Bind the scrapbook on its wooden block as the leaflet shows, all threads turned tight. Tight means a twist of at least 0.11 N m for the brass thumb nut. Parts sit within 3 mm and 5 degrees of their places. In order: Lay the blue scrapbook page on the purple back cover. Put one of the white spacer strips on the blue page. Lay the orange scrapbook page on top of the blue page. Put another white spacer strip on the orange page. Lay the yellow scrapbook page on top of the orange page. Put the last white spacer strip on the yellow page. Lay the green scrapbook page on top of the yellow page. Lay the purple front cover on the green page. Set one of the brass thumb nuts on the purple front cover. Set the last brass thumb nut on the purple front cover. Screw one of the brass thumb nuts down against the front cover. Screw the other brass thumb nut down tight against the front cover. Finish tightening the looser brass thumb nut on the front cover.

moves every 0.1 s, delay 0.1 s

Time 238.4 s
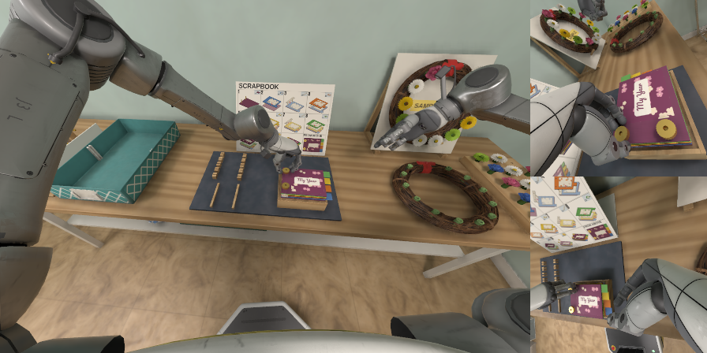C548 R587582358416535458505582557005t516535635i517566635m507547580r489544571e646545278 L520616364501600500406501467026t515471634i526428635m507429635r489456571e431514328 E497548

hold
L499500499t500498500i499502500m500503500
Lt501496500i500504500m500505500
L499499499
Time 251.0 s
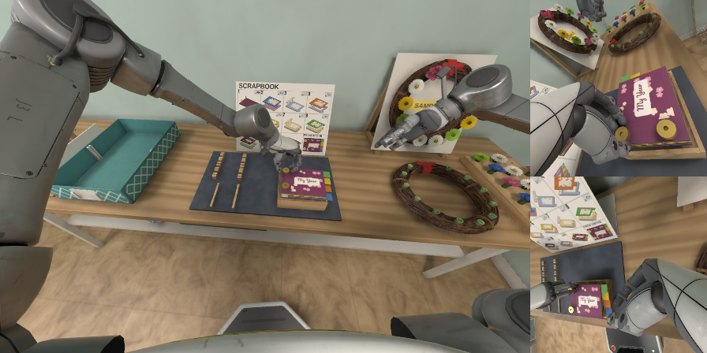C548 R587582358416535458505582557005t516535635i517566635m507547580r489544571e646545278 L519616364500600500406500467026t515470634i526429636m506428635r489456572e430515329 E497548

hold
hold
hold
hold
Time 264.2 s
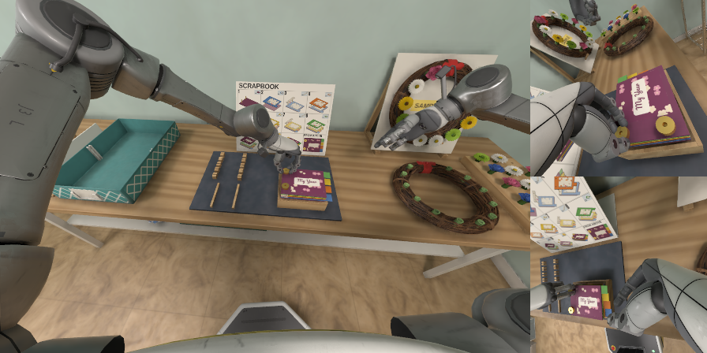C548 R587582358416535458505582557005t516535635i517566635m507547580r489544571e647545278 L519616364500600500403500477016t516466634i526434635m505435635r489454561e429518329 E497548

L500499499500502500500t502472489i497514495m501513494
Lt502472489
Lt502472489
Lt502471489
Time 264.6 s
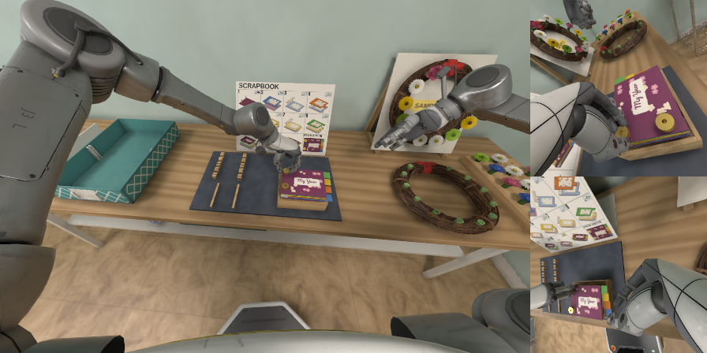C548 R587582358416535458505582557005t516535635i517566635m507547580r489544571e647545278 L519616364500600500402500480016t516466634i526434635m507435635r488453560e428520330 E497548

L499499498500505499500t502471489
L499499498500513500500t502471488
L499499498500514500500t502471488
Lt502471489
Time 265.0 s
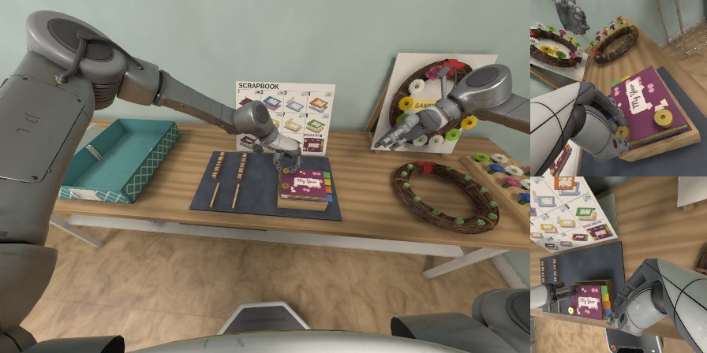C548 R587582358416535458505582557005t516535635i517566635m507547580r489544571e647545278 L519616363500600500400500492016t516466634i526434635m507435635r488453560e426523330 E497548

Lt502474490i498513495m499511495
Lt502472489i497515495m499512495
Lt502472489
Lt502472489
L500499499500505500500t502472488
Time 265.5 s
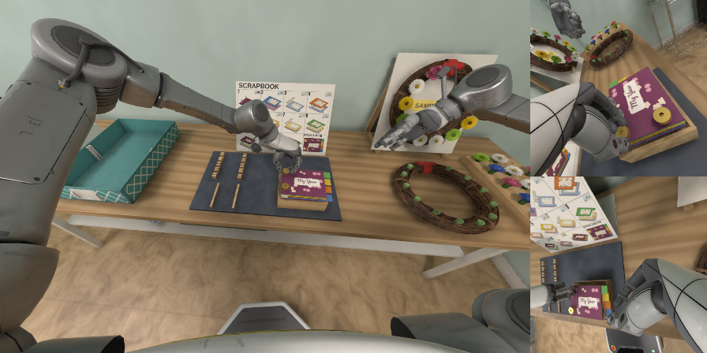C548 R587582358416535458505582557005t516535635i517566635m507547580r489544571e647545277 L519616363500600500400500495016t516466634i525433635m506435635r488453560e426525330 E497548

L500500499500512500500t502472488
L500500499500513500500t502472488
L499499498500508500500t502472489
Lt502472489i498516494
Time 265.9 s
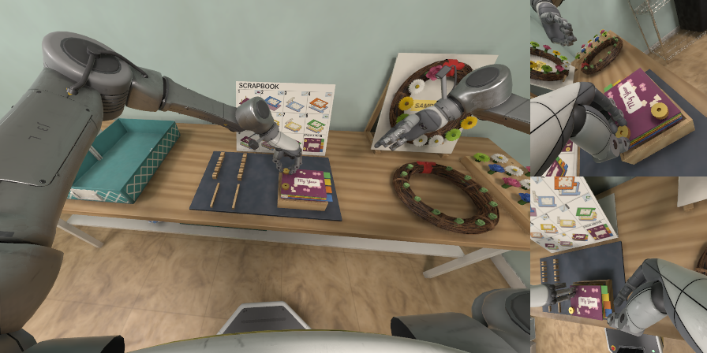C548 R587582358416535458505582557005t516535635i517566635m507547580r489544571e647545278 L519616364500600500400500508015t516466634i525433636m505436635r488453560e426529331 E497548

Lt502472489
Lt502472489
Lt501472489
L500500498500505500500t501472489
L500500498500512500500t501472489
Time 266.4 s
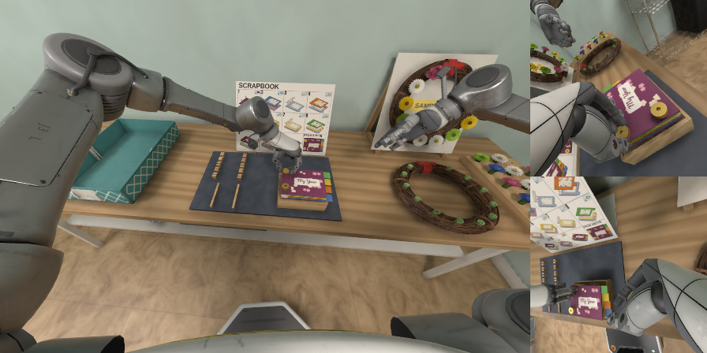C548 R587582358416535458505582557005t516535635i517566635m507547580r489544571e647545277 L519616363501600500400501509015t516466634i525433635m505436635r488453560e426529331 E497548

L499499498500513500500t501472489m501510495
L499499498500508500500t501472489
Lt501472489
Lt501472489
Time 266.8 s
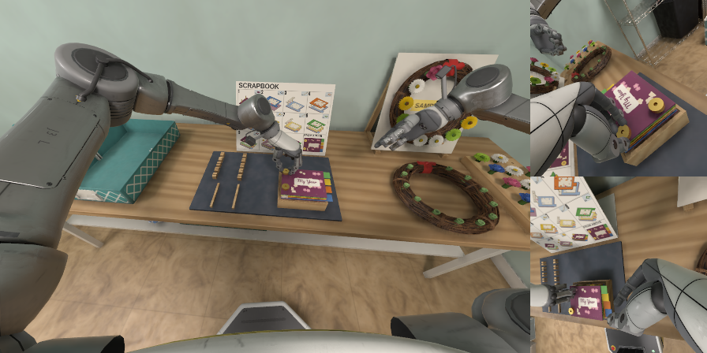C548 R587582358416535458505582557005t516535635i517566635m507547580r489544571e647545277 L519616363501600500403501523015t516466634i525433635m506437634r488453560e427532332 E497548

Lt501472489m500508496
Lt501472489
Lt501472489
Lt500485495i499509497m500504498
Lt500500499i499500500m499500500
Lt500501500i500499500m500499500
hold
